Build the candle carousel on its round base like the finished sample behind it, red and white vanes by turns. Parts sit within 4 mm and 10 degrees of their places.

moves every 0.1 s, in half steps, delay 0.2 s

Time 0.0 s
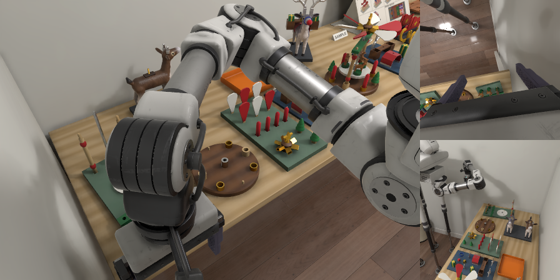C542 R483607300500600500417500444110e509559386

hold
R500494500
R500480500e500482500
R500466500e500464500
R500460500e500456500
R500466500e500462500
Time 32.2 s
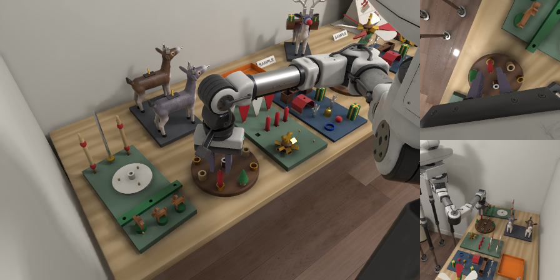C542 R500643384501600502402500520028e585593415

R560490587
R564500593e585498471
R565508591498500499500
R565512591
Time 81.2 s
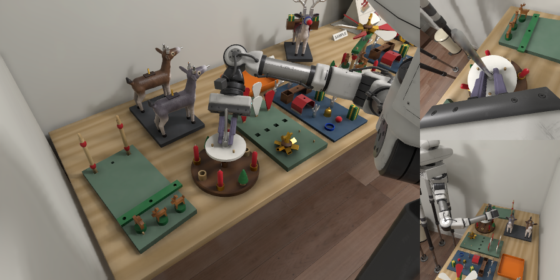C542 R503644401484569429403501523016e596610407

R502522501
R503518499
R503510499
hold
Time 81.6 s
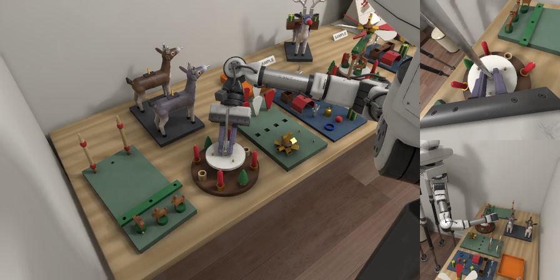C542 R503651401483569430403500523016e596612406

hold
R502504501501500498516
hold
hold
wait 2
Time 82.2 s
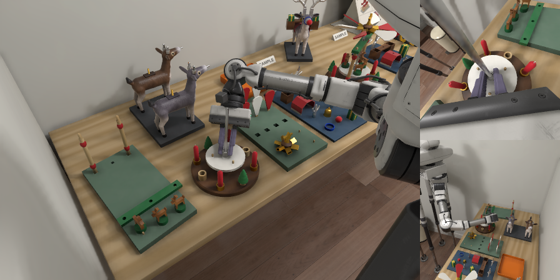C542 R503652401483569430403499524016e596613406

hold
R500502500
hold
hold
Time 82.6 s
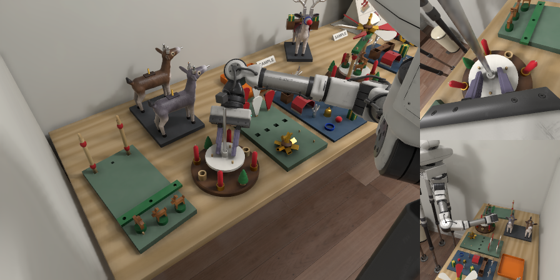C542 R503652401483569430403500523032e596613406

R501492509
R505482518
R508466532
R510452539500500500490
R503436541501504498500
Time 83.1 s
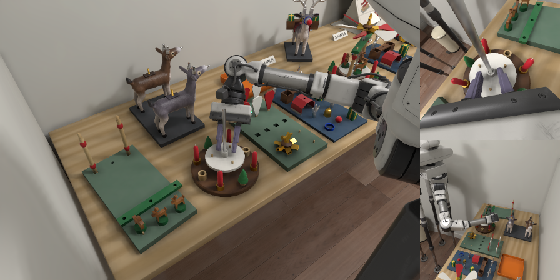C542 R504648405483569430403500523032e596610407

R494422536503508497500
R477414524505514497500
R458416505505518497500
R437434479506520496500
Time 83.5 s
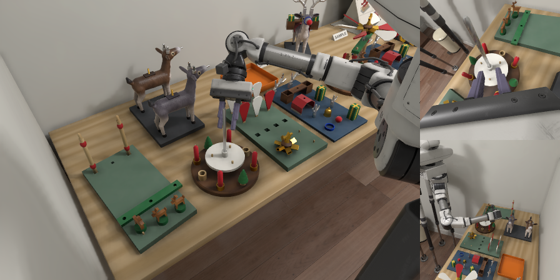C542 R502632413480571432404502529022e594601411

R423456460508520496500
R418476443508520496500e468478513
R418492435508522496500e469482511
R420506430508522496500
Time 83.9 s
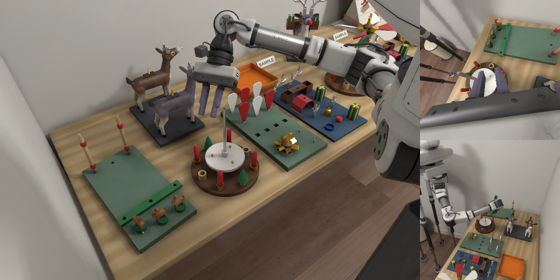C542 R487622405473575440410503543022e588594414

R423516426508520496500
R429522426507520498500
R435528424507522498500
R440536421508522496500
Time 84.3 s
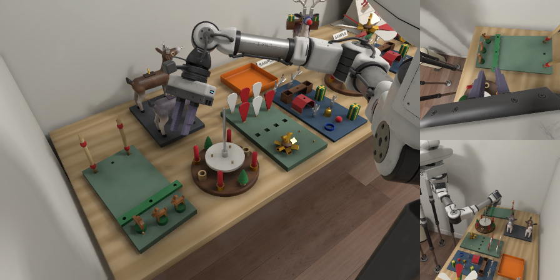C542 R471624389467579449418502557022e580592416

R446542421508520496500
R457550421508520496500
R469554420507520498500
R488556429505518497500
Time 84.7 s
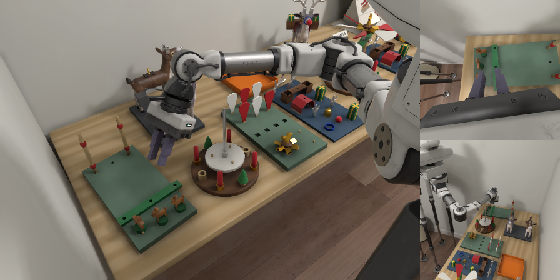C542 R459633371462583459428501569022e569590417

R502554442503514497500
R512542462503508499500
R514526477
R509512490
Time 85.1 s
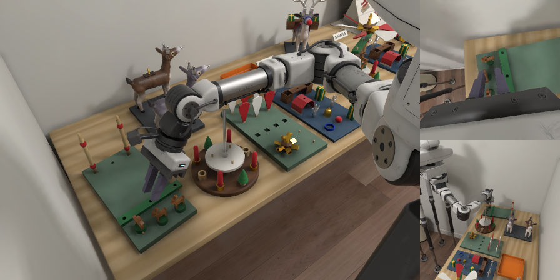C542 R459644359460585466435500576022e565592417

hold
hold
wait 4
R503508499
R505516497500502500500
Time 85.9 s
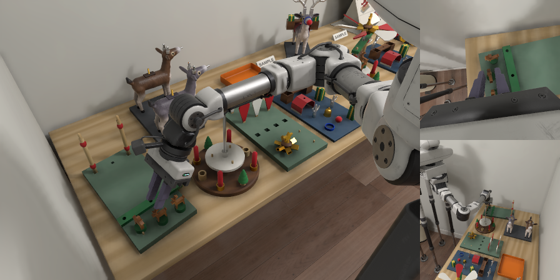C542 R460645357460585466435500576022e566593416

R505530497
R504542499498502499500
R502544501
R500540500
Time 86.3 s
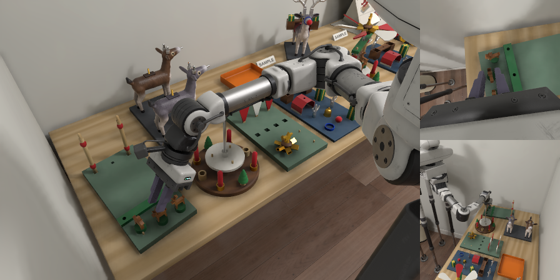C542 R461650357459585466436500577022e567596416

R501532498
R502520501
R502510501
hold
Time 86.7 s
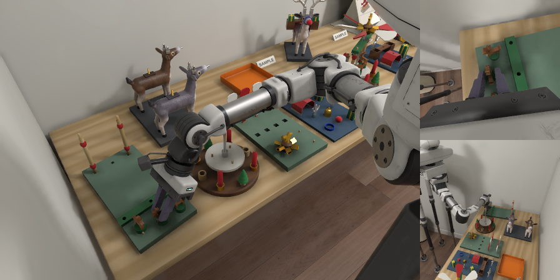C542 R461658357459585465436501577022e567600415

hold
R498500499501500498478
hold
hold
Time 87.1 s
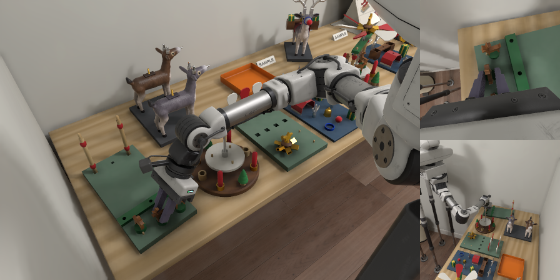C542 R461659357459585466436501577022e567600415

hold
hold
hold
hold
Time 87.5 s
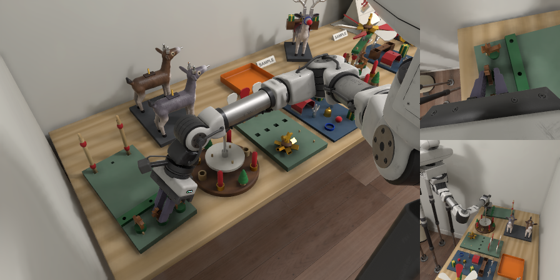C542 R461659357460585466436501577008e566600415

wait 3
R500486500
R501470503e506494502
R504450508500504500500e509480505
R506430515499508502500e515468507
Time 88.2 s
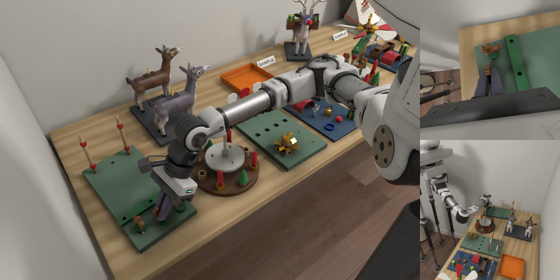C542 R461657357460585466436501577008e567599415

R514416528500518500500
R522410543500528500500
R529412558500532500500
R536420569500534500500
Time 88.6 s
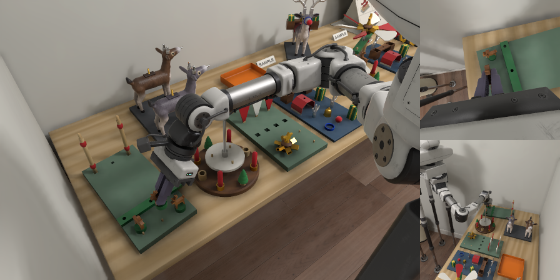C542 R463641362456585470444501583008e573590417

R543430575500534500500
R546436578500534500500
R551446582500534500500
R554454587500534500500
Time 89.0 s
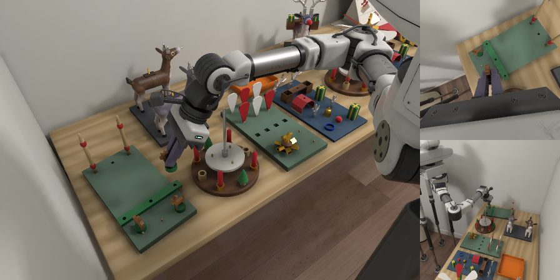C542 R471624377450585482467500595008e588581416

R559464589501534498500
R564474588501534498500
R568488588500534500500
R573506585502534501500
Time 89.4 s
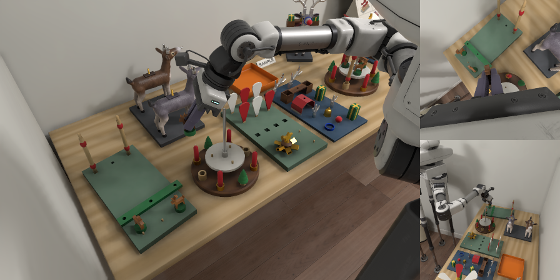C542 R483615396448585496493500600008e605576411

R574528575502534501500e571524458
R575548560500536500500
R570570542501536498500
R561584524501534498500
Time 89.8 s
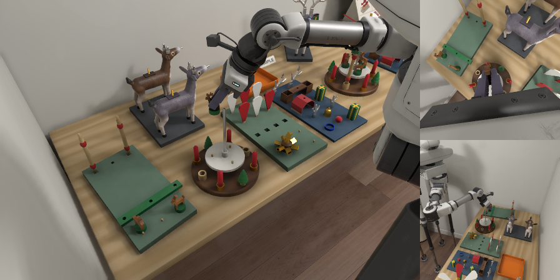C542 R499618413448585510519500598008e621581401

R546588507500526500500
R535582495500520500500
R524560491501512498500
R513538492
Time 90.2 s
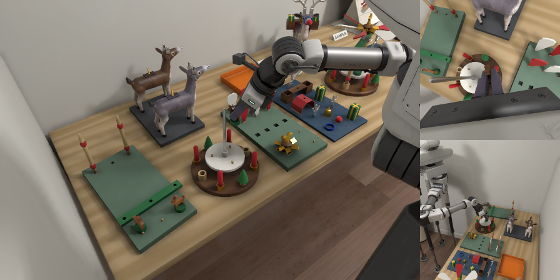C542 R511636418451585521540500592008e630590393

R506518494
R501506498500500500500
R500500500
hold
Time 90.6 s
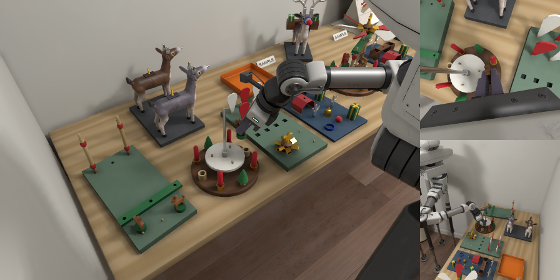C542 R514643416453585523544500590008e631593391

hold
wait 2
R491500495
R482500490
R470504482499502502500
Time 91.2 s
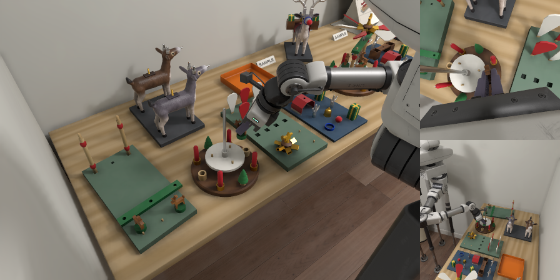C542 R513643416453585523544500590008e631593392

R463508479
R468512481
R480514489
R491514495
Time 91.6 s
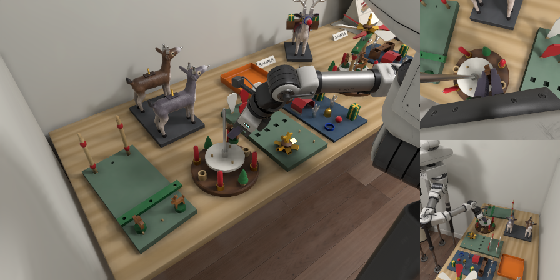C542 R506644412452585523544500590008e625596396

R498514499
R500516500
R500516500
hold
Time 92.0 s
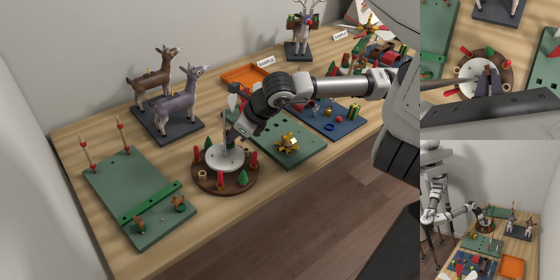C542 R505647411452585523544500590008e624598396

hold
hold
R500500500500500500514
hold
hold
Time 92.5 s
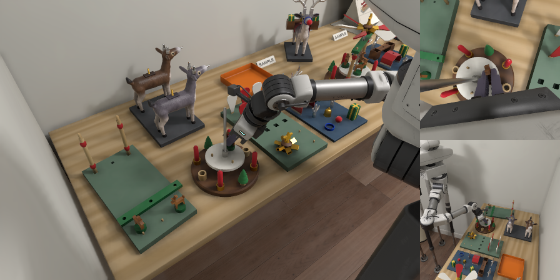C542 R505648411452585523545500590008e624598396

hold
hold
hold
hold
hold
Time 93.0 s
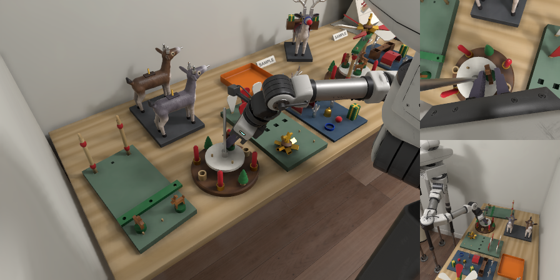C542 R505648411452585523544500590022e624599396

hold
R500488500
R500472500
R500450500
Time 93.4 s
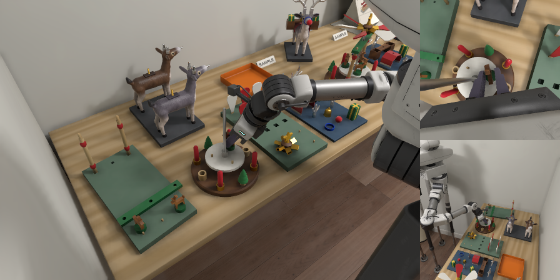C542 R505648411452585523545500590022e624598396

R500432500
R505420504499494496500
R510416508499490489500
R513418506502484482500
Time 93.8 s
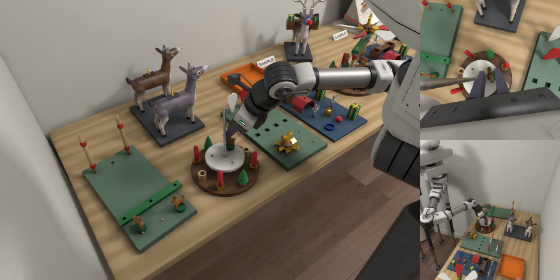C542 R505636411452585523544500590022e624590398

R508422502504478476500
R502426494502476473500
R494428485502476473500
R482438471502474473500
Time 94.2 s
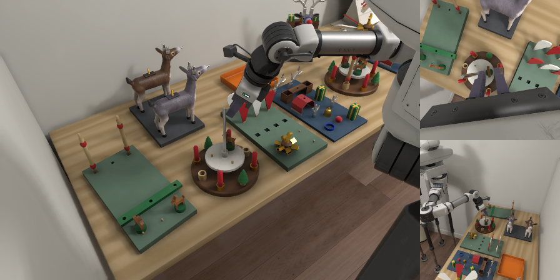C542 R508619412463591519531493595022e619572403

R469452458502474473500
R459474451502476473500
R457496446502476473500
R457512446502476473500
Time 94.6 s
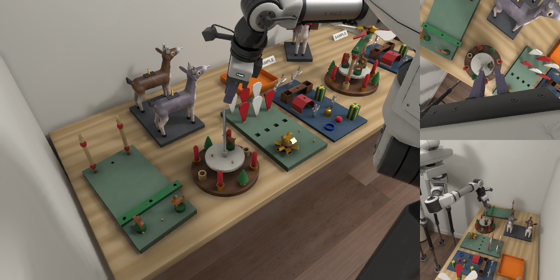C542 R503607405478596516510486599022e603557409

R457522446504476474500
R456530448504474474500
R460536449502474473500e387494511
R461538451502476473500e388504507
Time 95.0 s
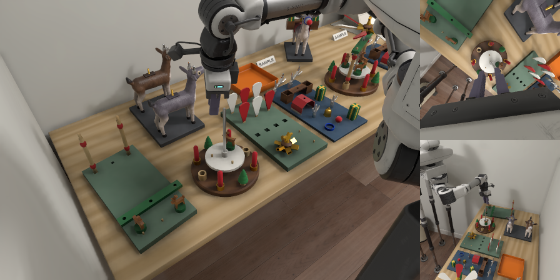C542 R494610393495599516489484598022e579550414

R462542454502476473500e391506500
R464546455502476473500
R466546457502476473500
R468548458502474473500
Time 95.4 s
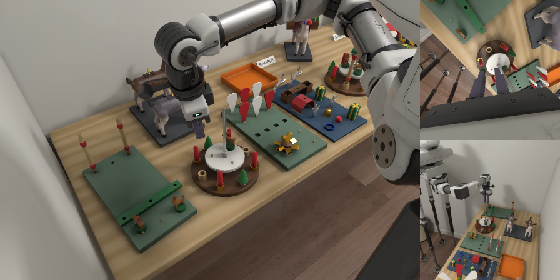C542 R486618383513597519468486594022e555551414

R469552460502474473500
R470554463504476474500
R471556465504476474500e409518464
R474560470503478478500e417506458
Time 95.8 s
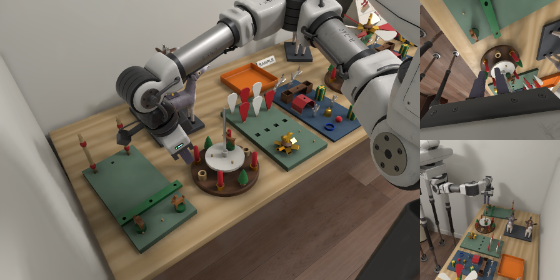C542 R479629374528593525448493585022e533556408

R478560476501484484500
R488548486501490492500
R496534492499496496500
R499516497
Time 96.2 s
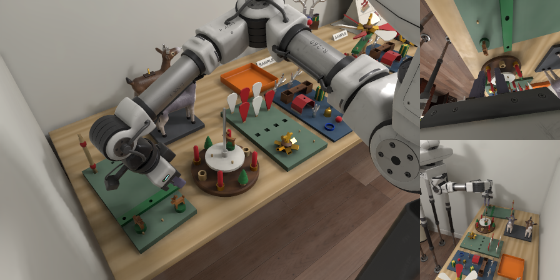C542 R474642368538587532436500577022e518560401

hold
R500500500
hold
hold
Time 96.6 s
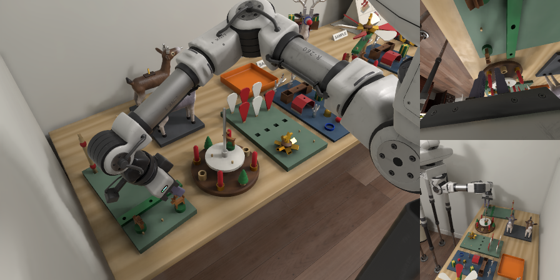C542 R474645368539586532435501576022e518562401

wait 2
R501508503
R503518505502500501500
R503532503
R501542503501502503500
R499544502
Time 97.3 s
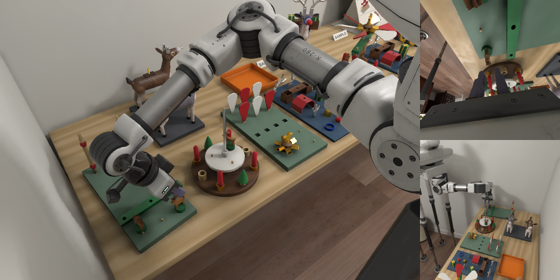C542 R474648368539586533435500576022e517564401

R500542500
R500532500
R500522500
R500512500
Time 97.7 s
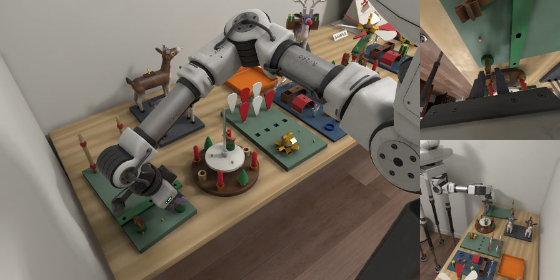C542 R474657368538587532436499577022e516569401

hold
hold
R500498500500500500478
hold
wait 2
